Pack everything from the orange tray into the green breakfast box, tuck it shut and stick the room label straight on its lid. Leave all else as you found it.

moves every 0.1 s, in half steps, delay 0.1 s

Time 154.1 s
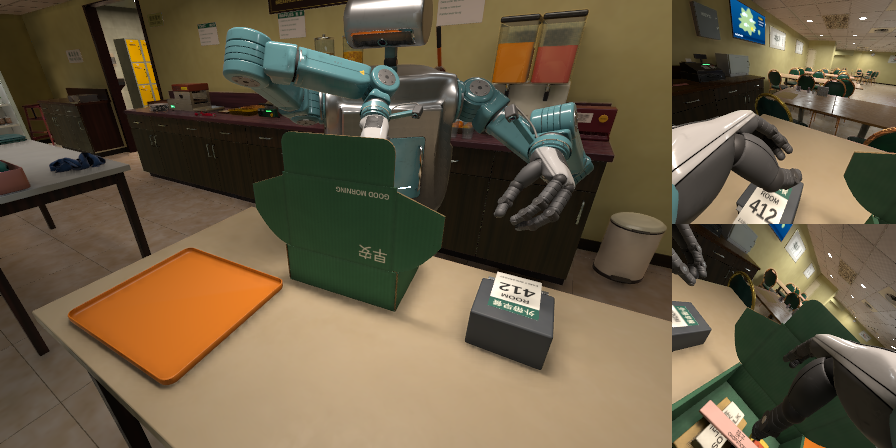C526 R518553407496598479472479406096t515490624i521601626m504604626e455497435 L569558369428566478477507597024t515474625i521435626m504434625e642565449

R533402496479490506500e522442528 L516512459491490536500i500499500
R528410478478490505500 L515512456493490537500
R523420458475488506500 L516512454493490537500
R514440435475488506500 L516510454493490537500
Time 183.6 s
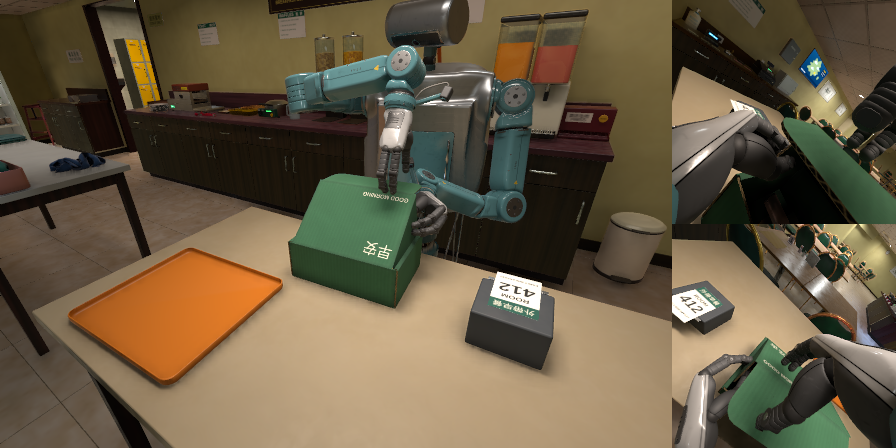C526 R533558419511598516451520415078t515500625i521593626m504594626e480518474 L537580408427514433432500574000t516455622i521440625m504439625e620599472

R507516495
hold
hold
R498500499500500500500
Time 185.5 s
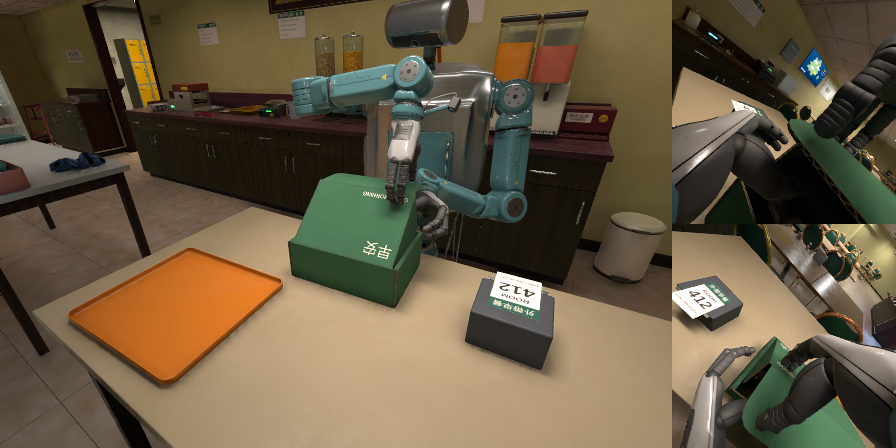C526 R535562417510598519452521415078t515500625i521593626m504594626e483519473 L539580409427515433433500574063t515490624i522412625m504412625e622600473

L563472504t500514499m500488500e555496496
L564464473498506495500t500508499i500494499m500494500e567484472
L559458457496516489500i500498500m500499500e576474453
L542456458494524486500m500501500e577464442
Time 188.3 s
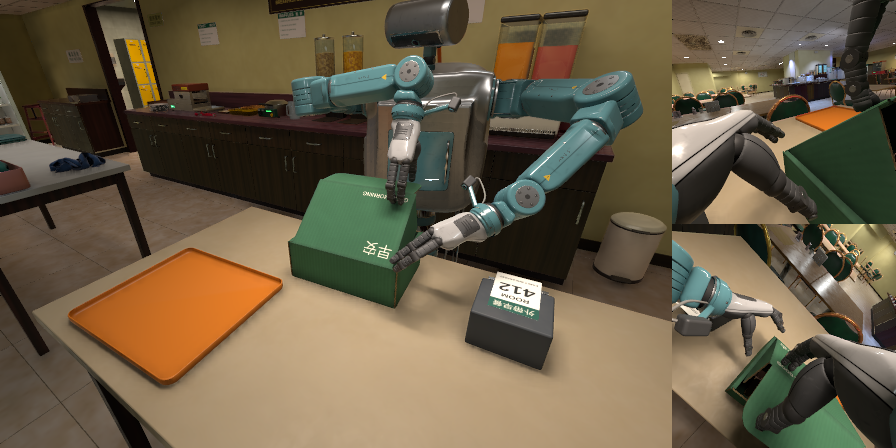C526 R535562417510598519452521415078t515500625i521593626m504594626e483519473 L533587386440575527565527571096t515510624i521398625m504395625e630521420

L479524492494532479500e415502505
L475534501495528482500e430524506
L476538513495520487500e456532503
Rm499499500 L483534521e489526499
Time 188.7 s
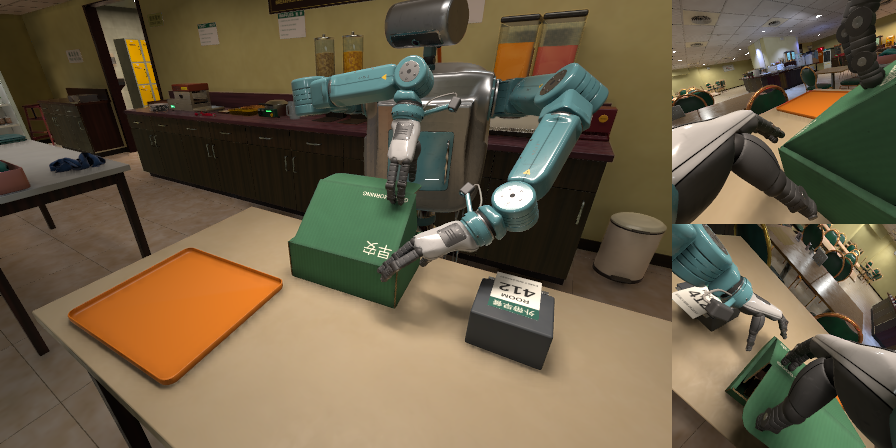C526 R535562417510598519452521415078t515500625i521593626m504594626e483519473 L530592384458584536583519552096t515510624i521398625m504395625e612519421

L490522520e508516497
Rm500499500 L496512513e510508498
Le505506498
hold
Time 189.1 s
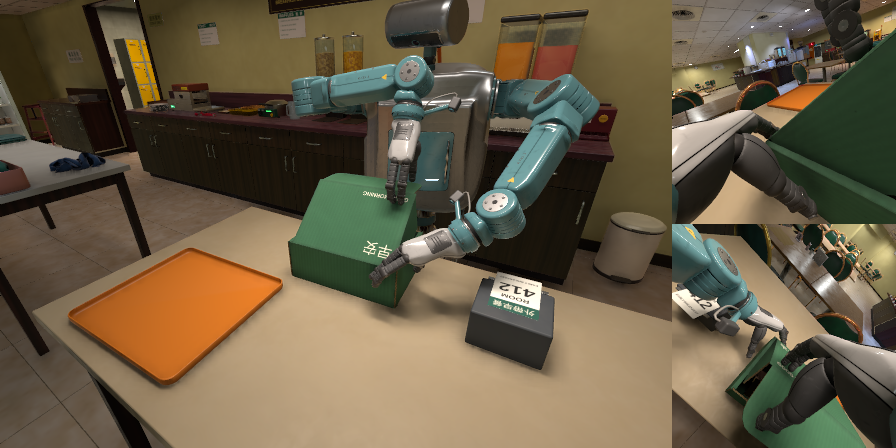C526 R535562417510598519452521415078t515500625i521593626m504593625e483519473 L527597388462585536586517549096t515510624i521397625m504395625e611523421

hold
Li501498500
hold
R499502502497500501500
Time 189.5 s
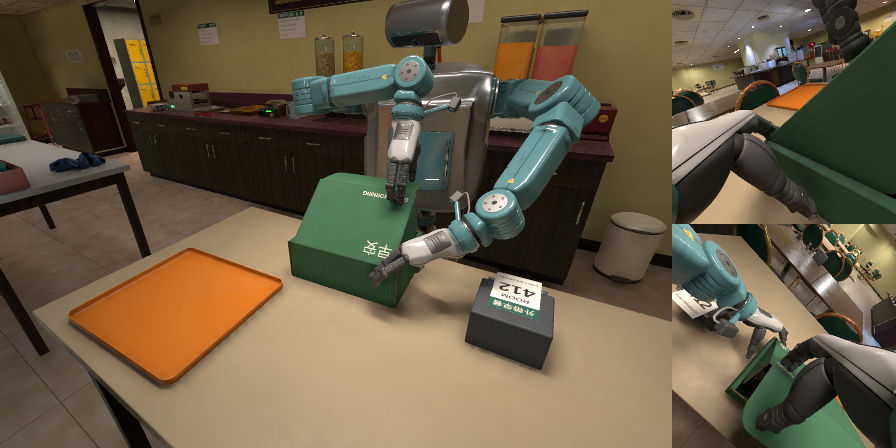C526 R535562417510598519452521415078t515500625i521593626m504593625e483519473 L527597388462585536586517549096t515510624i521396625m504395625e612524421

R496508509485500508500
R493516514473498514500 Li500501500
R495520511467498517500
R496524505466500519500t500503500i500498500m500499500
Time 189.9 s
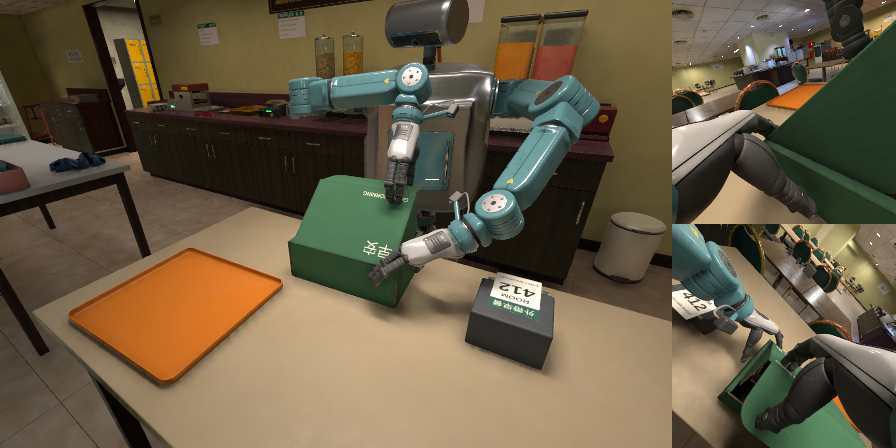C526 R534564418504600505452507412078t516500625i521593626m504593625e481520474 L527597388462585536586517549096t515510624i521396624m504395625e611524421

R495528496469502518500t499506501i500496501m500498500
R494530490472500516500t499506500i500496500
R490530484480500513500m500498500
R489530481488500507500
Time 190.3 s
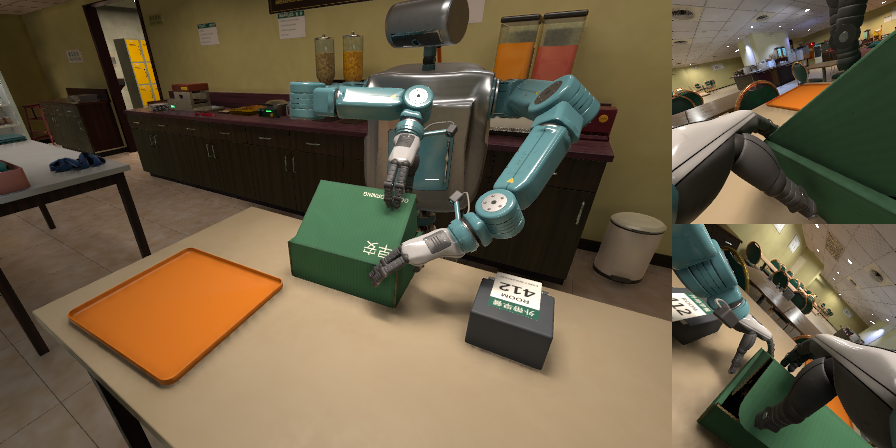C526 R533568417492598484453482414074t517501625i521589626m504591625e480522474 L527597388462585536586517549096t515510624i521396624m504395625e611524421

R487530480t499508500i500498500m500498500
R485528480t499508501e497508501
R485528477t499506501i500500501
R485530477505500498500t499505500i500502500m500501500
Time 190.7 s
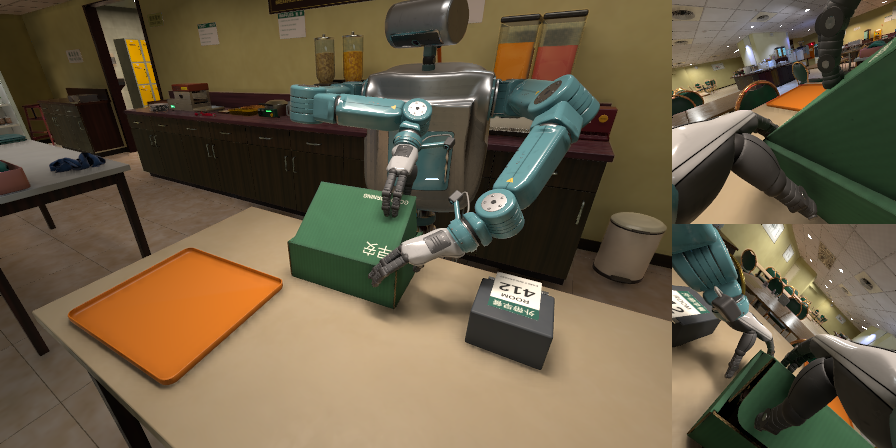C526 R531573413489597479453477415074t516499624i521588625m504589625e481524473 L527597388462585536586517549096t515510624i521395624m504395625e611524421

R487532480t499504500
R491532487502502501500
R496534498496502503500i500501500m500501500 Li500503501
R501532507493500505500t500504500 Li500505501
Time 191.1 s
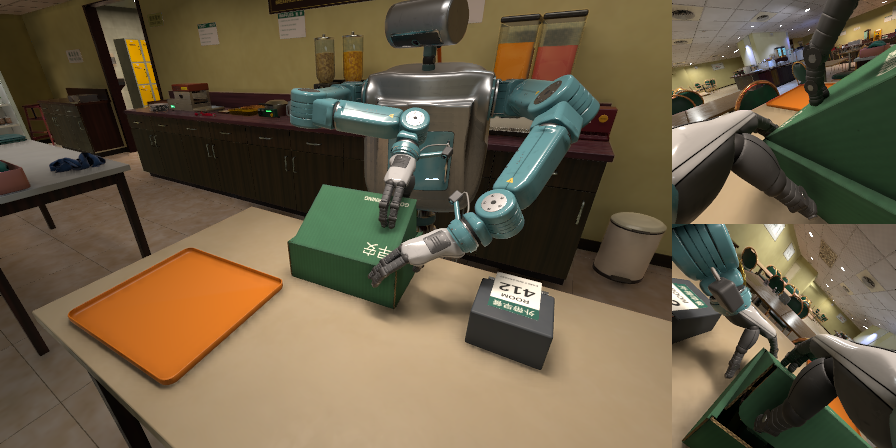C526 R530578411489597479453477415077t516498624i521589625m504590625e481526473 L527597388462585536586517549096t515510624i521395624m504395625e611524421

R503530512t500504501 Li500507502
R503528512 Li501507502
R503520508 Li501509503
Li500509502
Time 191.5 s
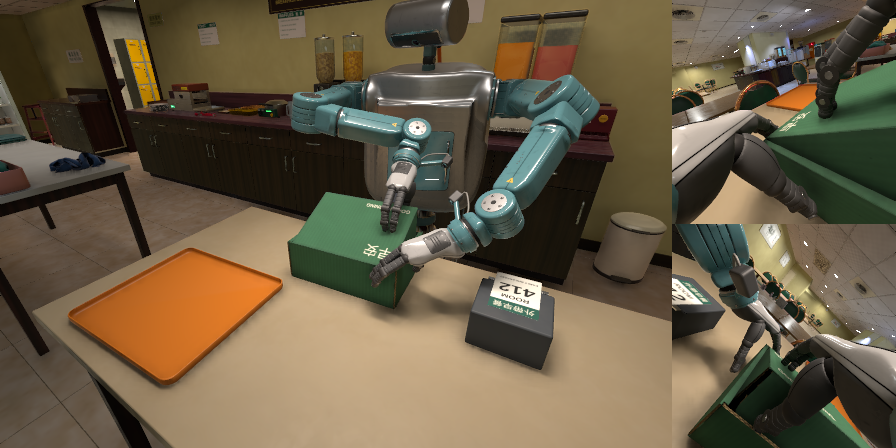C526 R531582413487596475454472416079t516498624i521591625m505593625e481529473 L527597388462585536586517549096t515510624i521399625m504395625e611524421

R497510501 Li500509502
hold
R497508501505502498500i500499500 Li500508502
Li500509502
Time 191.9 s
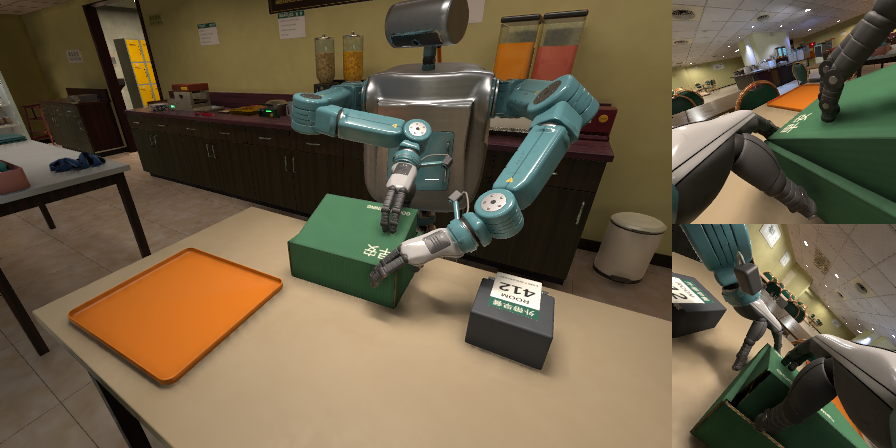C526 R531582413487596475454472416079t516499624i521592625m505593625e481530473 L527597388462585536585517549096t515510624i521401626m504395625e611524421

hold
R497508501511502496500t500501500m500499500 L509492491t500492501i500501501m500505500
R499510502520502490500t501500500i500500501m500500501 L521472475t500487501i500498500m500511500
R502512505529502485500t500499500i500501500m500501500e492498503 L539454461496496500500t500487500i500497499m500512500
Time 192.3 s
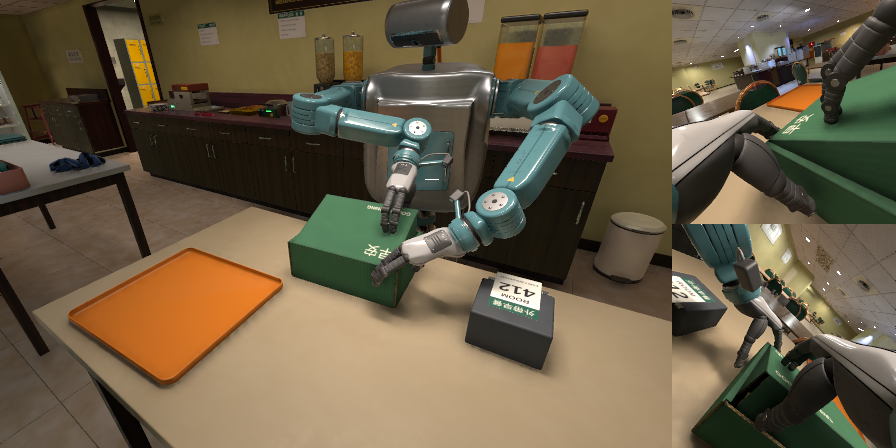C526 R531582414488597479453476415078t516499624i522591625m505593625e481529473 L528596387462585537586517549090t515506625i521402626m504399625e611523421

R503514508533502483500t500497500i500503500m500502500e495500502 L552452461489492504500t500490500i500497499m500512500
R503516508528500484500t500497500i500503500m500502500e494504504 L556462472483486507500t500490500i500496499m500512500
R505518509522500486500t500497500i500503500m500501500 L547476485478482509500t500488500m500512500
R504522511518500491500t500493499i499507500m499507500 L537488498473478509500t500489500m500512500
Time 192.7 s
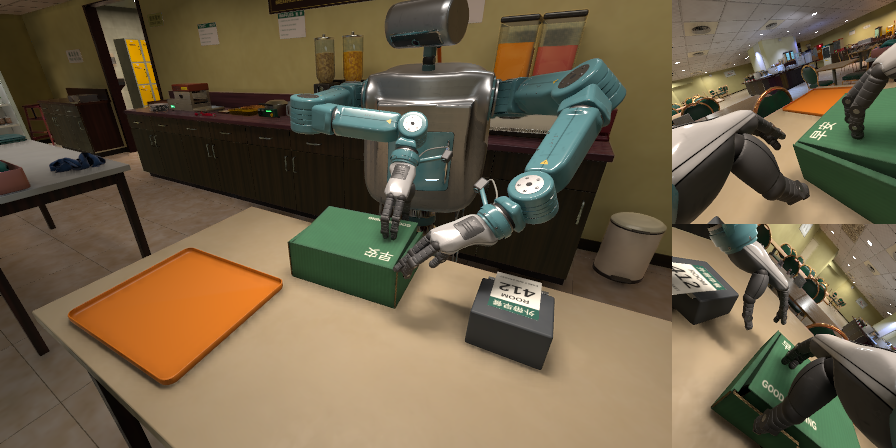C526 R532584416498600497452496412085t516496624i522595625m505599625e480530473 L538587380457587526581524553069t515491625i521400626m504415625e621517420

R505524509515502492500t500492499i499511499m499509501 L529496505473478509500t500490500m500512500
R504518506512502495500t499494499m498508501 L526498506472478511500t500491500m500512500
Rm499507500 L525496508471478510500t500492500m500505500
R497500501m499505501 L529498505471478508500t500493500m500505500
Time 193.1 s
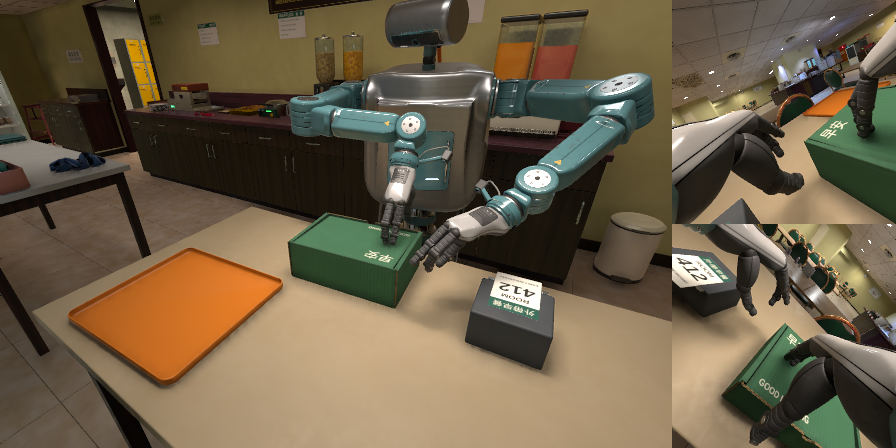C526 R533586418502600504451504413096t515488623i521606624m504606625e480531474 L544585380449586501570541559050t515478625i521397625m504430626e641523422

R496476498 L530498503472478511500t501494498i500507502m500504499e566598534
R496454498 L534496503472478511500t500501500i500501501m500502500e556592541
R500440500m500498500 L541492507470476512500t500499500i500505500m500501500e550582544
R502452501m500496499 L556490509471476510500i500507499e553568550
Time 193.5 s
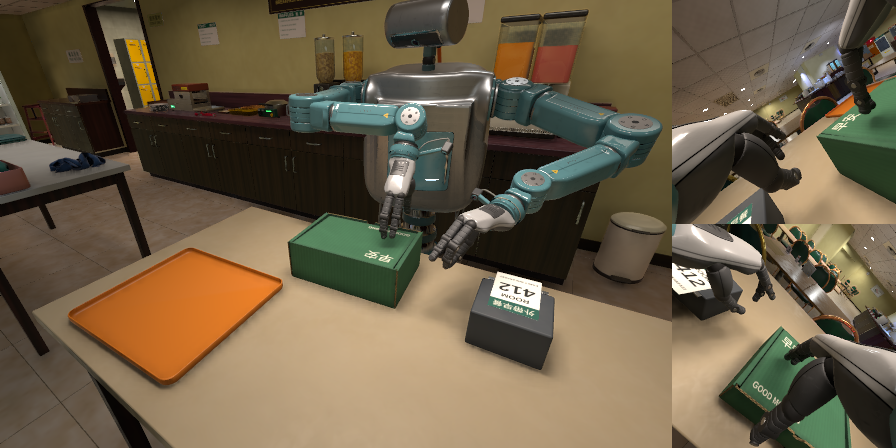C526 R533580418503600505451506413096t515488623i521606624m504611626e480529474 L550585380445580475557557559042t515474624i521401626m504433625e656543428

R501474498 L572486513472476511500e561548557
R500492500m500498500 L586484515472478511500i500504498
L592482520472478513500i500506499
L596482522472478511500i500511500
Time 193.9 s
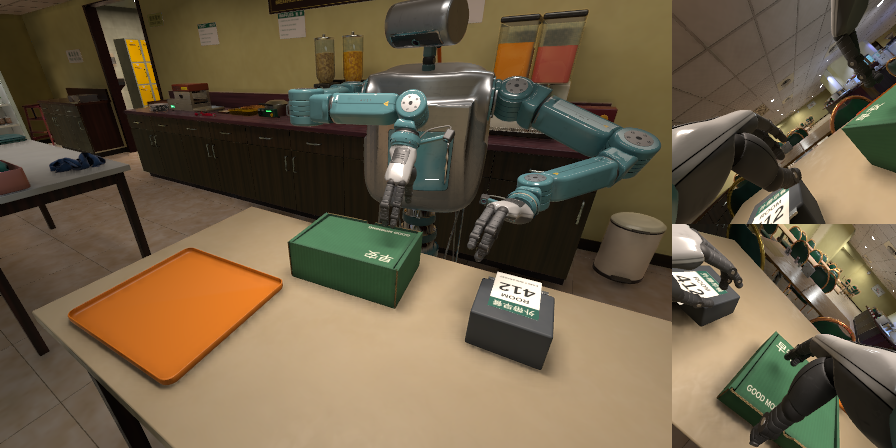C526 R533575418503600506451507413096t515488623i521606624m504606625e480525474 L566581382446568450542573554036t515473624i521409626m504434625e669553440

L597480520471478510500i500512500
L589480519473480509500i500511500e550472544
L576482517478482509500i500512500
L556488514484488506500i500509500
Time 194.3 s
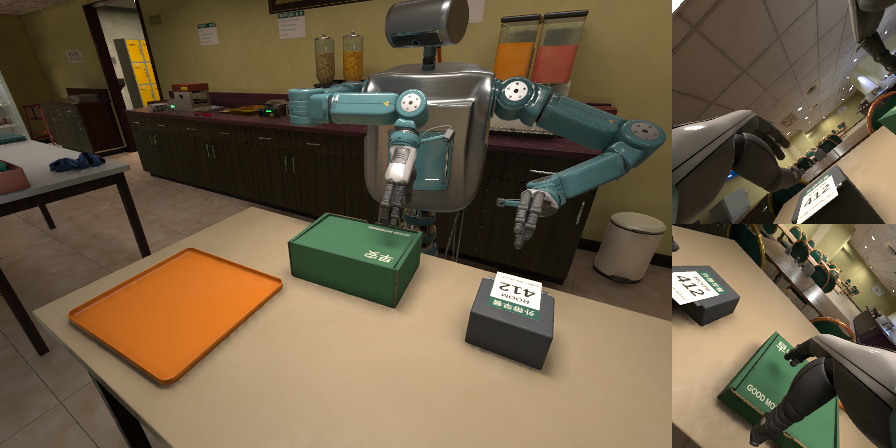C526 R533575418503600506451507413096t515488623i521606624m504606625e480525474 L586575385451552430529585543029t515472624i521424626m504434625e681551452

L530496508492494503500t501485496i500508498m500505498
Lt500501500i500502500m501500500
L501502498t500504501i500502501m500499501
Li500501501
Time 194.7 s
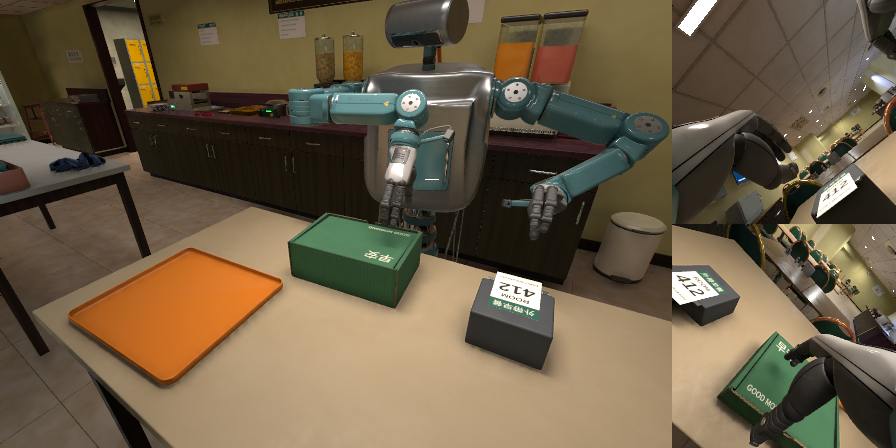C526 R533575418503600506451507413096t515488623i521606624m504606625e480525474 L592574387453547426526588540019t516468623i521432625m504435625e685548455

Lm500499500
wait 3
R500498500
R502498501
hold
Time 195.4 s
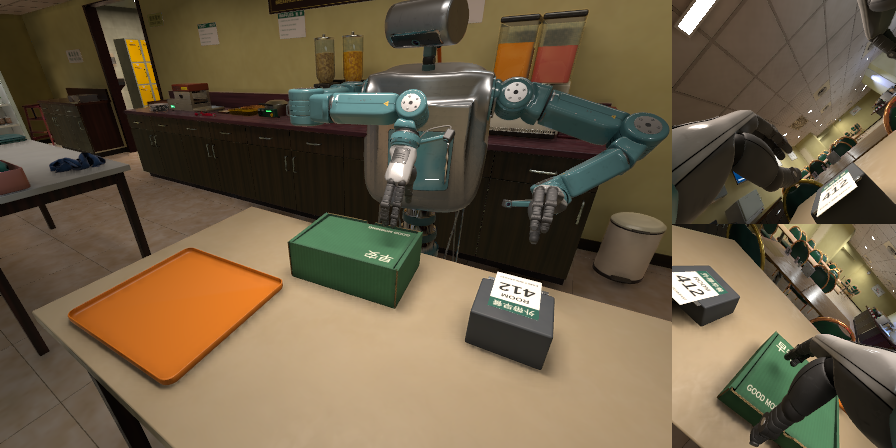C526 R533575418503600506451507413096t515488623i521606624m504606625e480525474 L592574386453547426526588540024t515473625i521433626m504434625e685548455

hold
hold
L495530496
L488560492
L483584489500498500500
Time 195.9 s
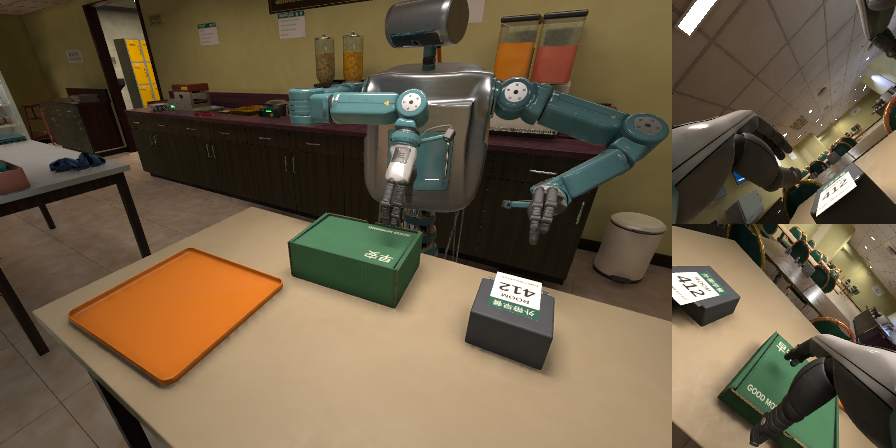C526 R533575418503600506451507413096t515488623i521606624m504606625e480525474 L591576386453547426526588540024t515473625i521433626m504434625e684549455

L480588486
L476568475
L474538463
L475514461e468520478
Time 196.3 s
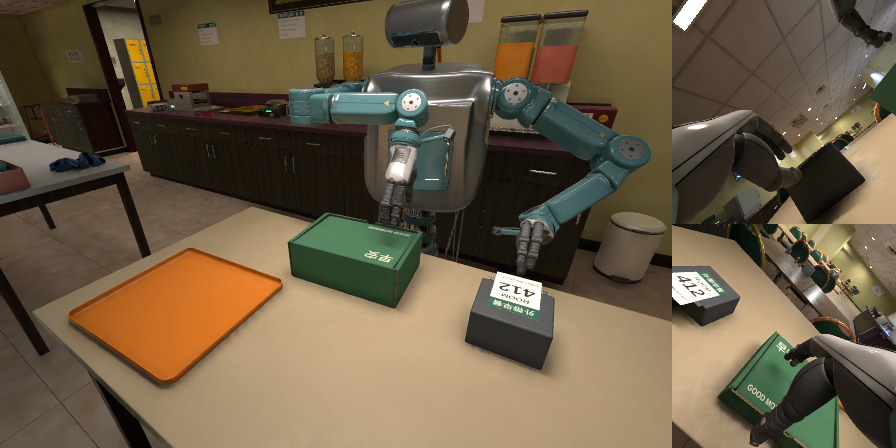C526 R533575418503600506451507413096t515488623i521606624m504606625e480525474 L587593383453547425525588540024t515473625i521433626m504434625e677562453

L480504468
L487500480
hold
hold
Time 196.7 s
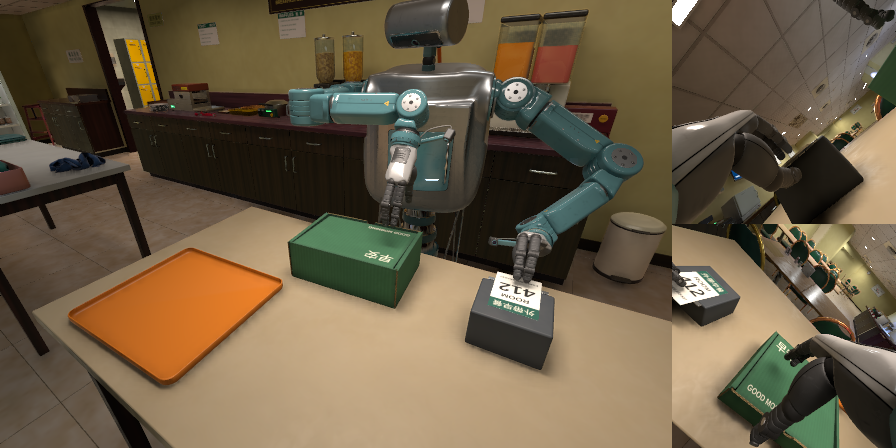C526 R533575418503600506451507413096t515488623i521606624m504606625e480525473 L583594376453547425525588540024t515473625i521433626m504434625e672565450

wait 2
Rt500507502i500497501m500497500 Lt500496500i500504500m500503500
Rt500513502i500492502m500492500 Lt500494500i500506500m500505500
Rt500515501i500488501m500488500 Lt500494500i500506500
Rt500511500i500487500m500488500 Lt500495500i500506500m500505500
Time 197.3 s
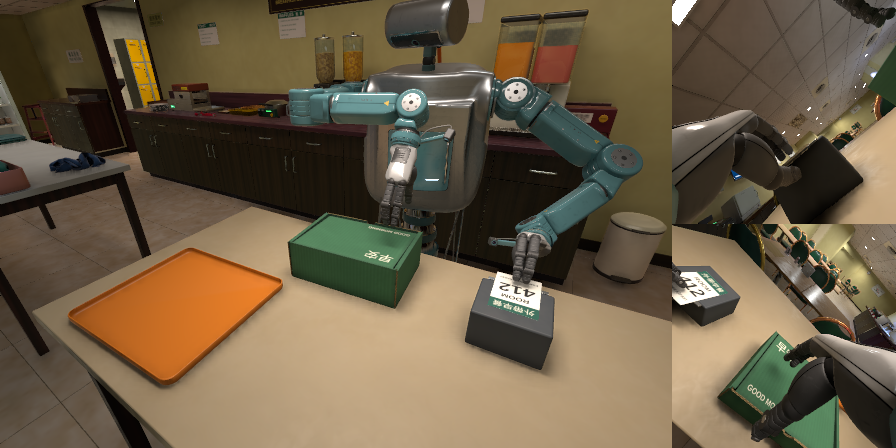C526 R533575418503600506451507413093t515494625i521603625m504603625e480525474 L583594376453547425525588540018t515470625i521437626m504436625e672565450

Rt500509499i500490499m500488500 Lt500495500i501506500m500505500
Rt500511500i500489500m500488500 Lt500495500i500507500m500505500
Rt500513500i500487500m500488500 Lt500495500i500507500m500505500
Rt500512500i500488500m500488500 Lt500495500i500502499m500505500
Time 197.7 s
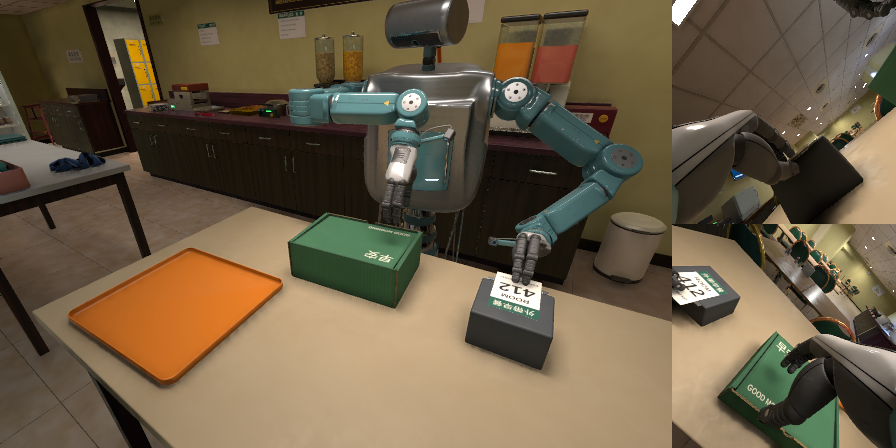C526 R533575418503600506451507413063t515509624i521587625m504587625e480525474 L583594376453547425525588540005t516463625i521443626m504442625e672565450

Rt500499500i501500500m500499500 Lt500494500i500501499m500505500
Rt500503500i500498500m500498500 Lt500495498i500507497m500501499
Rt500500499i500497500m500497500 Lt501489496i499510497m500502498
Rt500504500i500495500m500495500 Lt501485494i499512496m500504497
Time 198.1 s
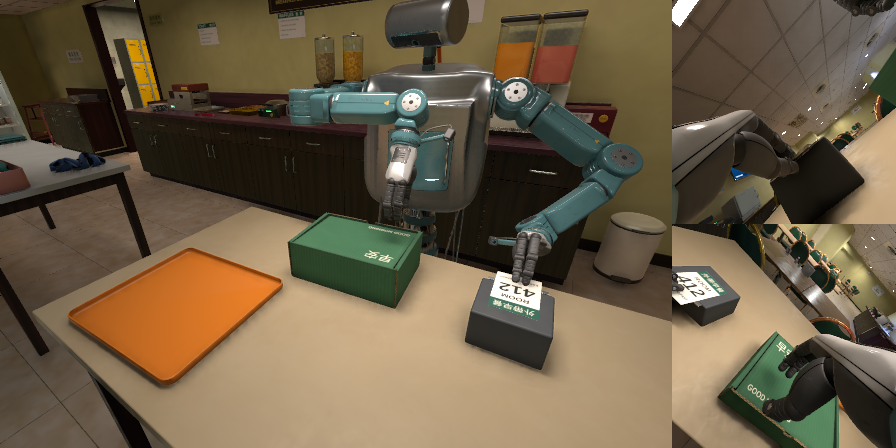C526 R533575418503600506451507413048t515516625i521579625m504579625e480525474 L583594376453547425525588540001t515462626i521446627m504445626e672565450

Rt500501500i500499500m500499500
Rt500506499i500497499m500499499 L500506500i499512495
Rt500501500i500498500m500498500
Rt500502500m500498500
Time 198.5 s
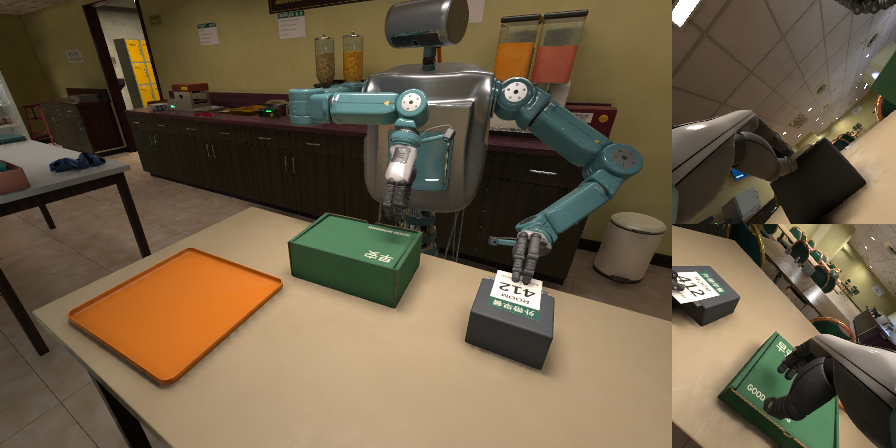C526 R533575418503600506451507413039t515520624i521574625m504575625e480525474 L583594376453547425525589539000t516459624i522446627m504446625e672565450

Rt500506500i500496500m500497500 Lt501489496m500504498
Rt500501500i500499500m500499500
R496500498500498500500t500499500 L500504500
R484498497500488500500t500497500 L501492503
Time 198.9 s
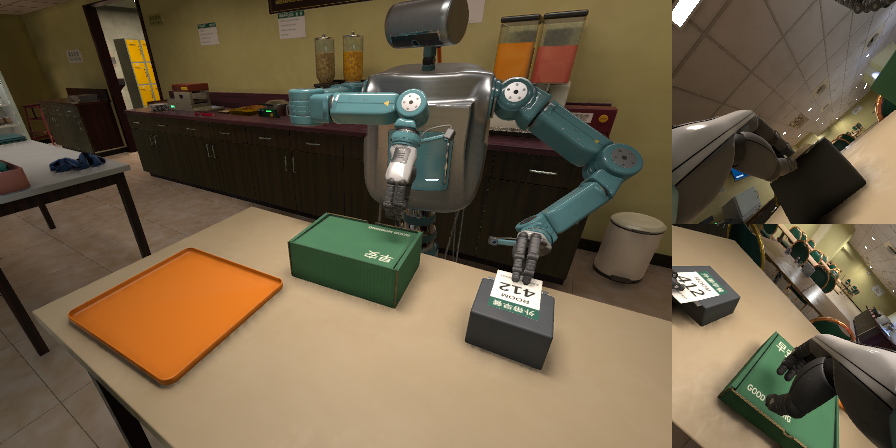C526 R533575418503600506451507413032t515524624i521571625m504572625e480525474 L583594376453547425525589539000t516459624i522446626m504446625e672565450

R470496497503476499500i500501500 L504476506
R457494497504468500500 L505456509500500500500
R452492499504464502500 L509442513
R450494498504462502500 L509436513
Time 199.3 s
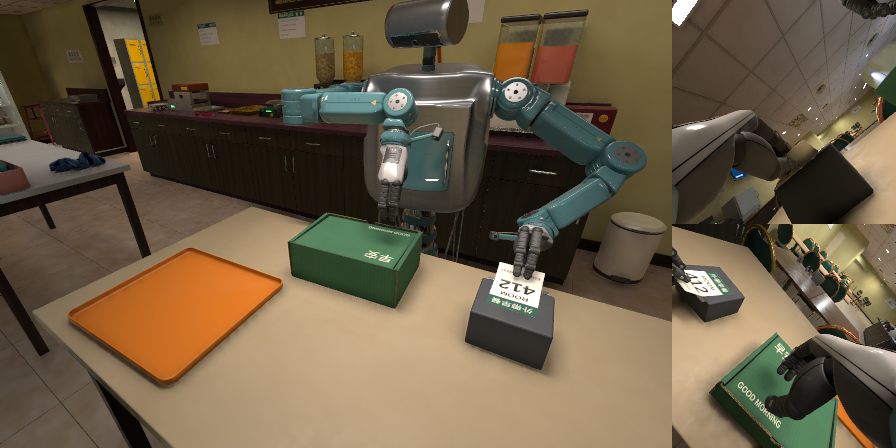C526 R528574417502600508464508407035t515522624i521572625m504572625e474525477 L583589377453547425525588540000t515458624i521448626m504446625e674563450

R449496495504460500500e455494534 L510434516
R451496496504460500500 L512430521
R455494496502460501500 L508430529
R458496495502460501500 L483440534
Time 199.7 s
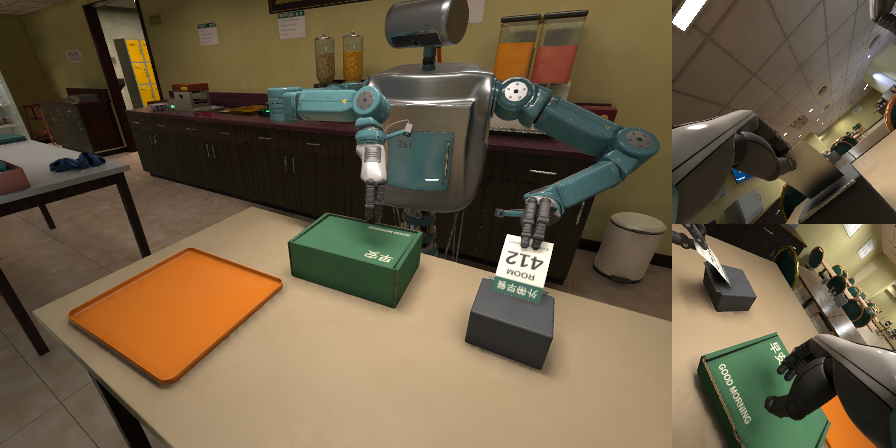C526 R517573417499599511492511401035t515522624i521572625m504572625e464525484 L586575380453547425525588540000t515458624i521448626m504446625e680555451

R461496494504460500500 L454454535500498500500
R461496494504462500500 L425474530e454538467
R462498495504462502500 L408490529500496500500e431556460
R462498495504460502500 L402498528e415564461
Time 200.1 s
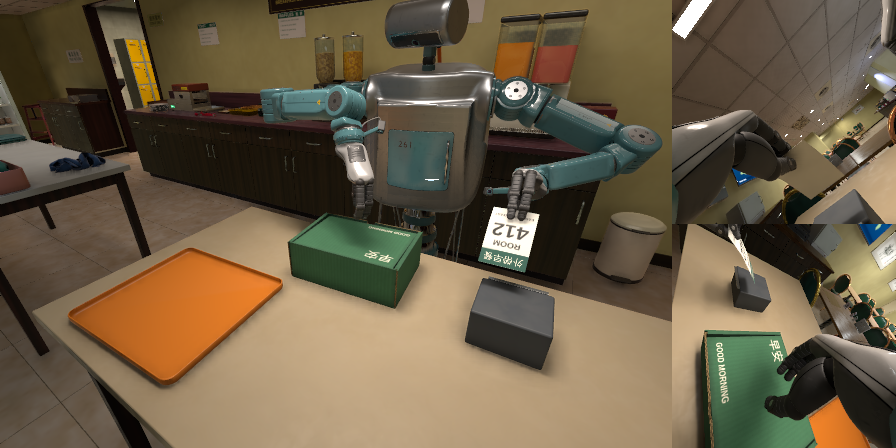C526 R509572416495599512520513403035t515522624i521572625m504572625e459526489 L578566387454547425525588540000t515458624i521448626m504446625e677555448

R462496495504460502500 L402500528500498500500e409562467
R460498496504460502500 L403502526500498500500e403558471
R459496493504460502500 L403500526500496500500e399552475
R456496494504460502500 L404500529e395544482
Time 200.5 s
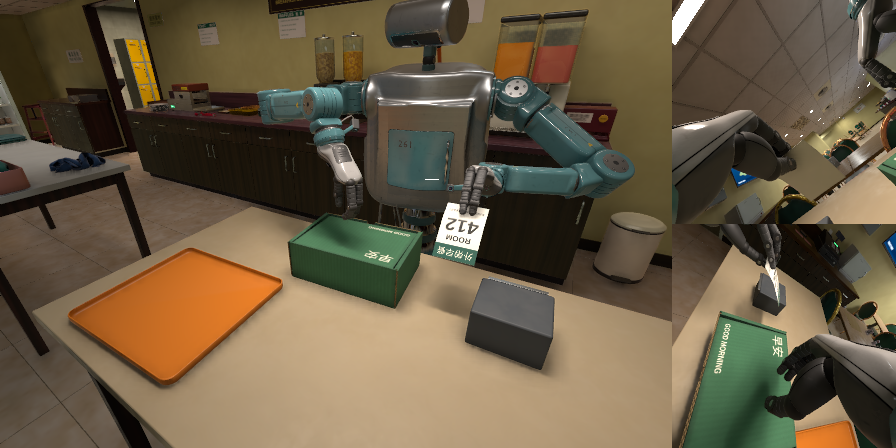C526 R501572415491599513546516413035t515522624i521572625m504572625e457527491 L557565393456547424524588541000t515458624i521448626m504446625e658568441

R454494493504460502500 L405498527500498500500e396536490
R451496492504460502500 L415498523500498500500e405528494
R451496492504462502500 L430500520500498500500e421518497
R454496493504464502500 L458500513
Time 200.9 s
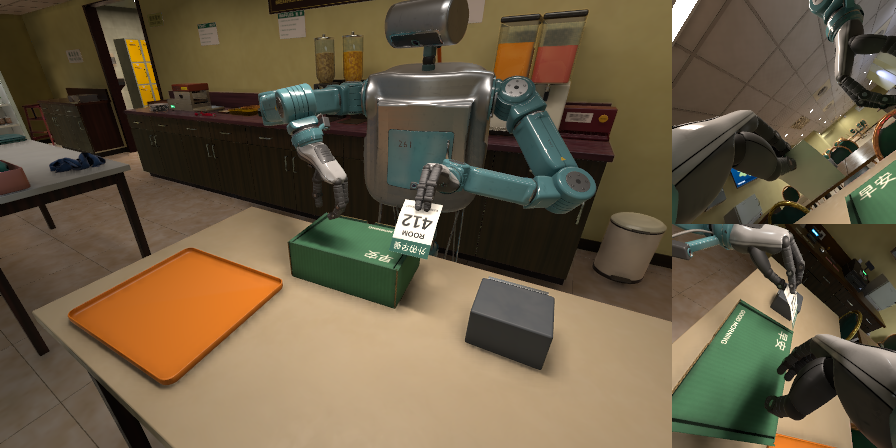C526 R491570413486598512569518430035t515522624i521572625m504572625e458527490 L538565398458547423523588541000t515458624i521448626m504446625e637576439

R462494495502470501500 L481498506
R477498498502482501500
hold
hold
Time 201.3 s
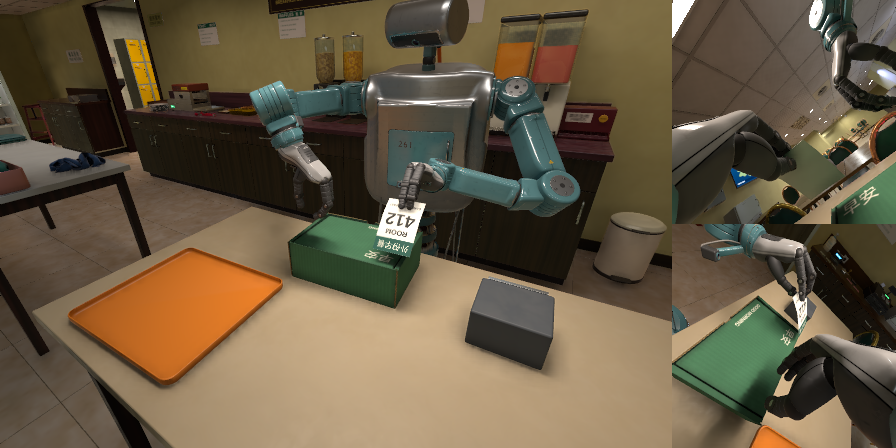C526 R483570412484598511582519446036t515522624i521572625m504572625e461527487 L532565400458547422523588542000t515458624i521448626m504446625e630577439

hold
L473500514
L442500527499498502500
L418502540501496503500e405514516
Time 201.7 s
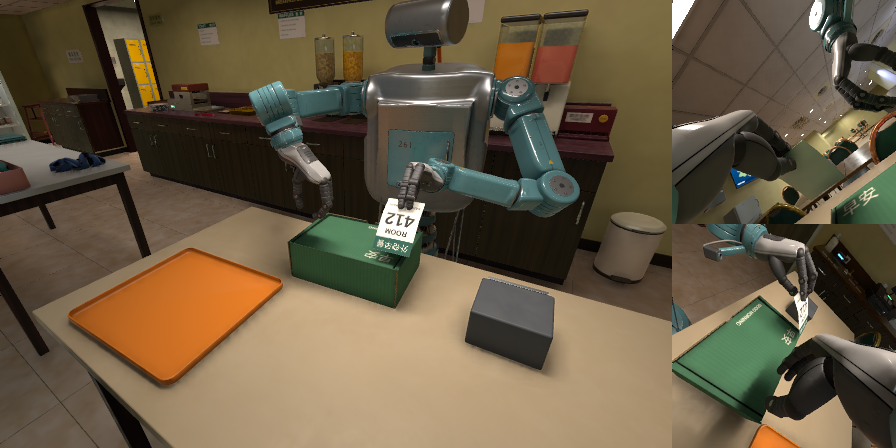C526 R483570412483598511582520446036t515522624i521572625m504572625e461527487 L531565401458547423523588541000t515458624i521448626m504446625e628578439

L409502545e398508522
L415508543502496501500e405506525
L430518539
L459532529
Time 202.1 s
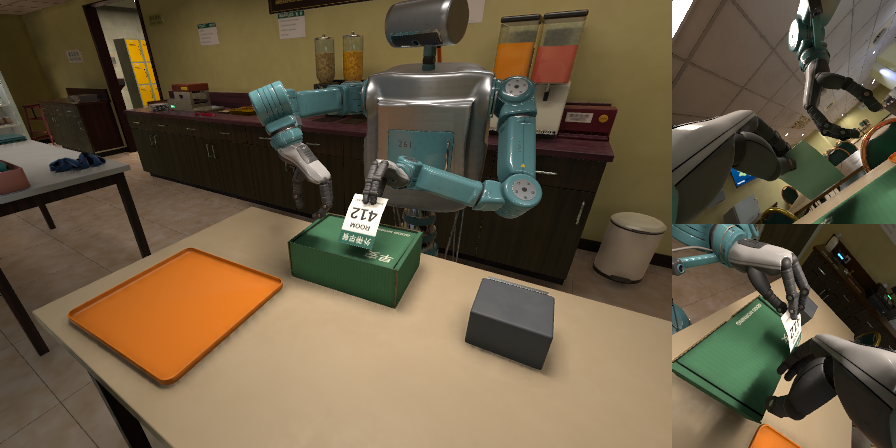C526 R483570412483598511582520446036t515522624i521572625m504572625e461527487 L513566410459547422520588543000t515458624i521448626m504446625e608580443

L489540519503500499500
L507540517
R504502497 L511536519505500498500
R520510490 L511532519506500496500
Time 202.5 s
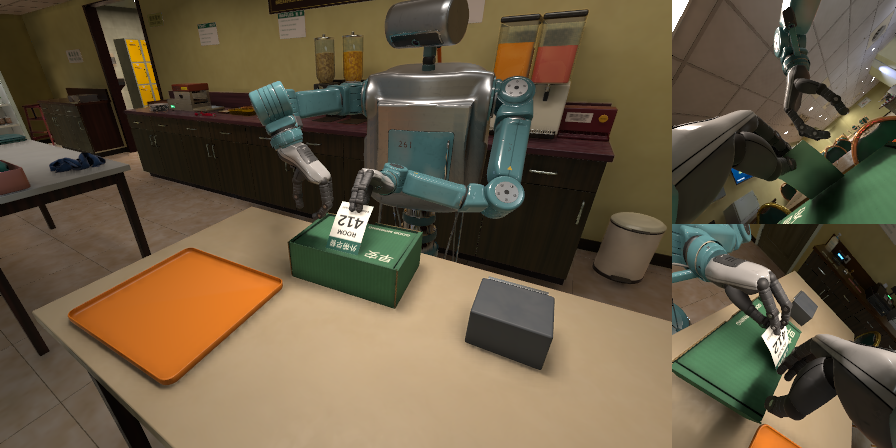C526 R483570412483598511582520446036t515522624i521572625m504572625e461527487 L508573415460548422520588544000t515458624i521448626m504446625e604583448

R542520483 L510530516506500496500e511508505
R554530480 L509528513506500496500
R552534481 L505526512506500496500
R541540484 L503518508505500498500
